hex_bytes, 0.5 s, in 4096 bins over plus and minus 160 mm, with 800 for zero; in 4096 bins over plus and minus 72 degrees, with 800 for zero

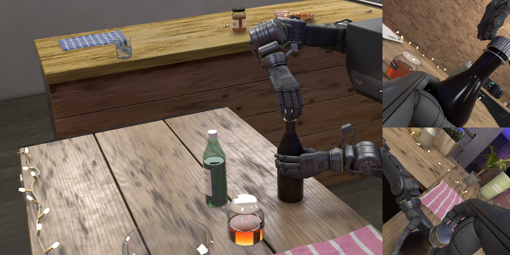R 211 510 1252, 0 100 1, 35 1 -94, 43, tips 13 11 104, 18 67 105, 3 67 105, -10 67 102, -23 69 92. L 202 634 1257, -67 11 74, 74 1 67, 60, tips 14 4 105, 19 -68 106, 4 -69 106, -9 -71 102, -22 -73 92. Camera 761, -3 39 92, 100 7 0

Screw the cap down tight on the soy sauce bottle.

8058037F38008057E79A67F88508008007BE8008007BE8008007BE8008007CB800800800800800800800707800800800800800800800800800800800800800800800
